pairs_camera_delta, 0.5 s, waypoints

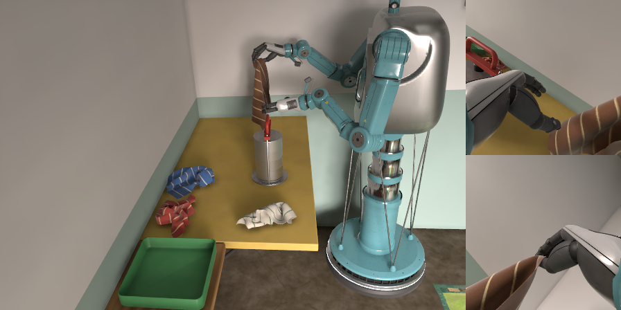R 104 -427 1751, -77 54 34, -63 -59 -50, 0, tips 15 43 123, 22 52 125, 5 53 124. L 166 -213 1665, -51 -4 86, 82 -33 47, 68, tips 15 -5 125, 21 -88 125, 4 -88 125. Base. Camera 865, -8 -87 -48

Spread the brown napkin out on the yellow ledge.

R: position x=+0 y=+0 z=+0 thumb thumb_x=+2 thumb_y=+11 thumb_z=-4 index index_x=-1 index_y=-9 index_z=-4 middle middle_x=-1 middle_y=-2 middle_z=-1 | L: grip=-1 thumb thumb_x=+0 thumb_y=+0 thumb_z=+0 index index_x=+0 index_y=+0 index_z=+0 middle middle_x=+0 middle_y=+0 middle_z=+0 | base forward=+0 left=+0 turn_left=+0.0
